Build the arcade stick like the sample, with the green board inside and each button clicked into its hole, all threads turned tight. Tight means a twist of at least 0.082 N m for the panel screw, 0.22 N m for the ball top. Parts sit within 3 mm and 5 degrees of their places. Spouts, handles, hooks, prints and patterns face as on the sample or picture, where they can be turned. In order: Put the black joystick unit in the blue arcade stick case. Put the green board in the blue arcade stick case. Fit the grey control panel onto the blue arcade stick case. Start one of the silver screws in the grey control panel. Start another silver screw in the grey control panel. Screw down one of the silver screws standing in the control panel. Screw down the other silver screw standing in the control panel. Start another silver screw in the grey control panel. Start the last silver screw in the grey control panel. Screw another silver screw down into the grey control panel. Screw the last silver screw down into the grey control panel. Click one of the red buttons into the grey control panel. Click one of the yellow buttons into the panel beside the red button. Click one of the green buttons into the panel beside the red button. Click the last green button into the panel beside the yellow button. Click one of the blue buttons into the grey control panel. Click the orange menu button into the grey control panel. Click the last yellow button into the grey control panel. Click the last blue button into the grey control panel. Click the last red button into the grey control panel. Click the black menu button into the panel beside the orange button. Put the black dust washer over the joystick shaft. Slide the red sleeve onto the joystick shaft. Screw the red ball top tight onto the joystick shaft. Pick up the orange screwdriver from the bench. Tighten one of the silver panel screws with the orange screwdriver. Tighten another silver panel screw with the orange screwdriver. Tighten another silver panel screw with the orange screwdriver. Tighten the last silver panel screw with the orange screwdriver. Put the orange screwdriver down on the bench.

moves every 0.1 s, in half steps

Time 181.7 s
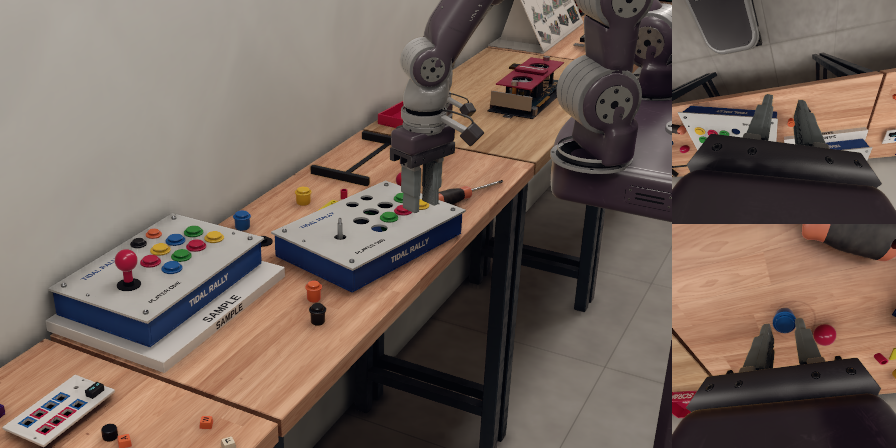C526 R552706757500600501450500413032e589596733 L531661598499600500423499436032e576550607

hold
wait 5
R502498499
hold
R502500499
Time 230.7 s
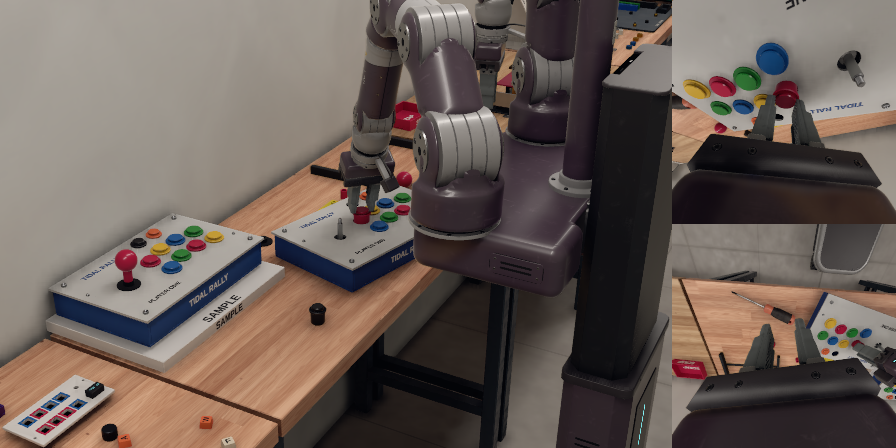C526 R575659714500600500474500403032e583551668 L510700678491593535403500475026e524587621

L500522497
L500522497
L500522497
L502522496
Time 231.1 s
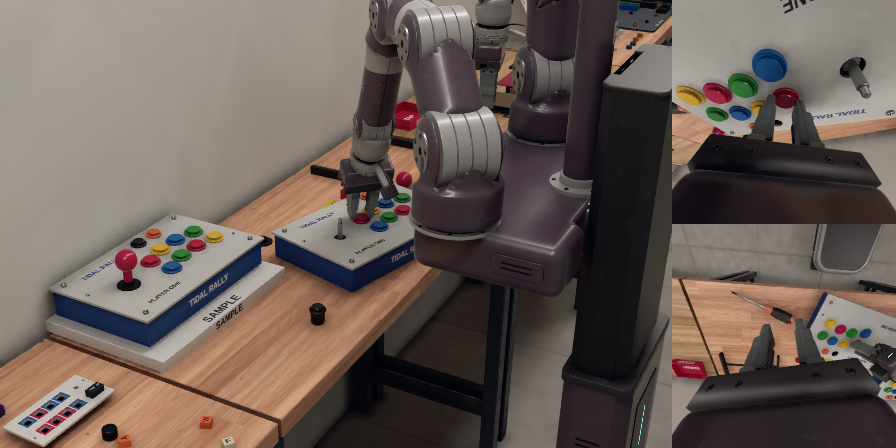C526 R575658714500600500474500403032e583551668 L510702678491593536403500475026e524590622

L502528496
L502534496
hold
hold
hold
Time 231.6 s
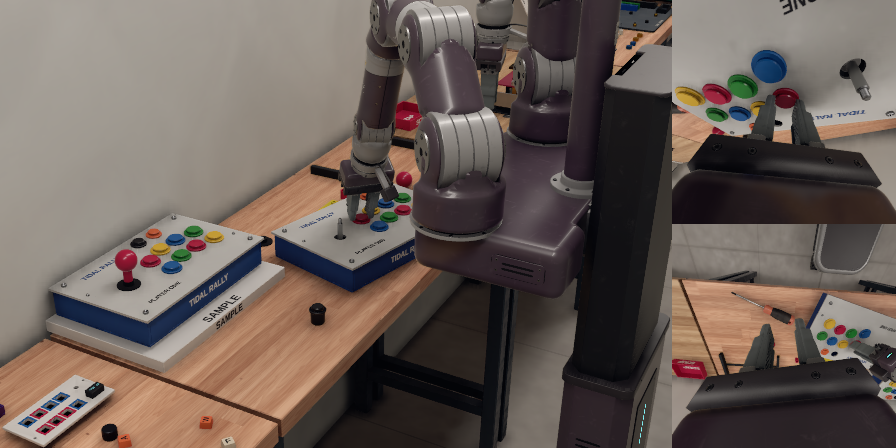C526 R575659714500600501474500403032e583551668 L510703678490593537403500475026e524591622

L502522496
L500510497
L502502496
L502494496
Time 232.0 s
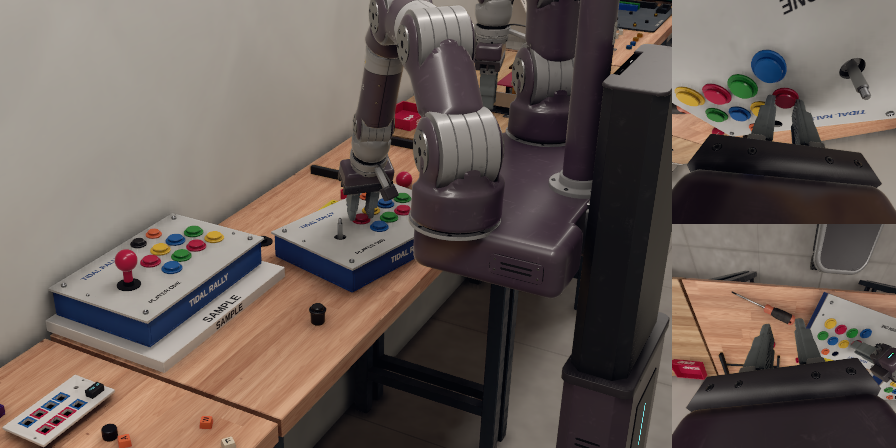C526 R575659714500600500474500403032e583552668 L510703678491593535403500475026e524590622

hold
L500492497
hold
hold
